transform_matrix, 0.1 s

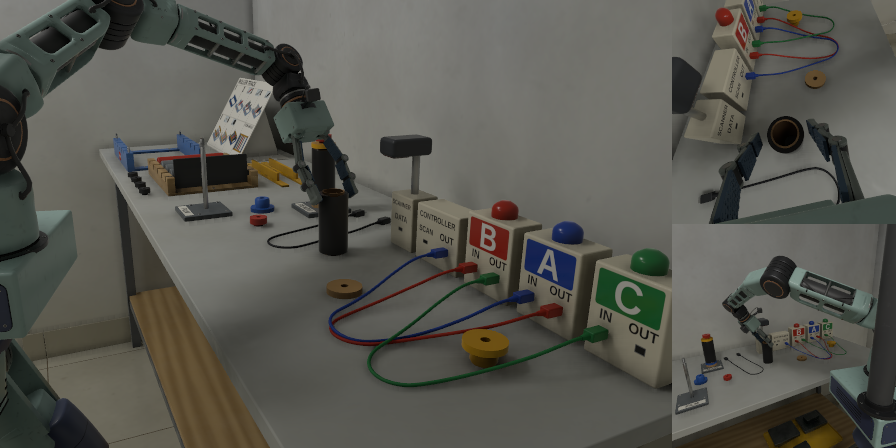R 534 330 974, 28 -51 -81, -87 -50 1, 78. Base. Camera 330 -764 1244, 18 94 -29, 98 -19 0
matrix: 0.407 -0.868 0.283 0.534 -0.706 -0.496 -0.506 0.330 0.580 0.006 -0.815 0.974; gripper: 0.078
base: 0.000 0.000 0.000

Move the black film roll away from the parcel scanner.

matrix: 0.408 -0.868 0.285 0.533 -0.707 -0.497 -0.503 0.331 0.578 0.004 -0.816 0.966
